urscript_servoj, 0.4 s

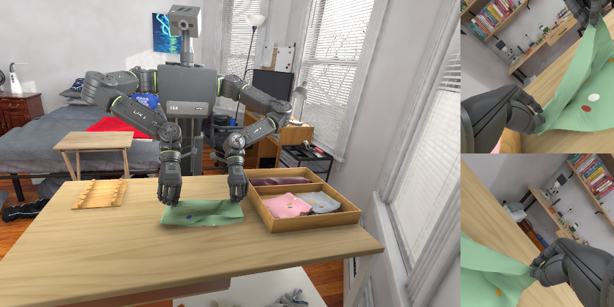R joints 91 24 -113 86 48 -57 77, 630 -83 101, 7 -10 -99, 100 8 7, 0, tips 12 38 103, 18 45 106, 2 42 104, -11 39 102, -23 40 92. L joints 73 40 -99 102 27 -60 85, 572 121 56, 12 -4 -99, -99 1 -12, 0, tips 14 -37 103, 17 -48 106, 1 -45 104, -11 -40 102, -23 -41 92. Torso joints 727. Base. Camera 1226 -97 499, -89 26 -37, 25 96 8
servoj([1.5911, 0.4120, -1.9675, 1.4939, 0.8309, -0.9903, 1.3454]) # right
rq_move(255) # right
set_thumb([0.012, 0.038, 0.103]) # right
set_index([0.018, 0.045, 0.106]) # right
set_middle([0.002, 0.042, 0.104]) # right
set_ring([-0.011, 0.039, 0.102]) # right
set_little([-0.023, 0.040, 0.092]) # right
servoj([1.2756, 0.6905, -1.7240, 1.7815, 0.4635, -1.0432, 1.4789]) # left
rq_move(255) # left
set_thumb([0.014, -0.037, 0.103]) # left
set_index([0.017, -0.048, 0.106]) # left
set_middle([0.001, -0.045, 0.104]) # left
set_ring([-0.011, -0.040, 0.102]) # left
set_little([-0.023, -0.041, 0.092]) # left
set_torso([0.727])
set_base([0.000, 0.000, 0.0000])

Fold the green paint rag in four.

servoj([1.5740, 0.4133, -1.9740, 1.5471, 0.7447, -1.0096, 1.4199]) # right
set_thumb([0.018, 0.072, 0.079]) # right
set_index([0.015, 0.019, 0.092]) # right
set_middle([0.004, 0.033, 0.099]) # right
set_little([-0.023, 0.041, 0.092]) # right
servoj([1.2557, 0.7068, -1.7529, 1.8132, 0.3945, -1.0562, 1.5397]) # left
set_thumb([0.018, -0.070, 0.081]) # left
set_index([0.016, -0.024, 0.094]) # left
set_middle([0.004, -0.035, 0.099]) # left
set_ring([-0.011, -0.041, 0.102]) # left
set_little([-0.023, -0.042, 0.092]) # left
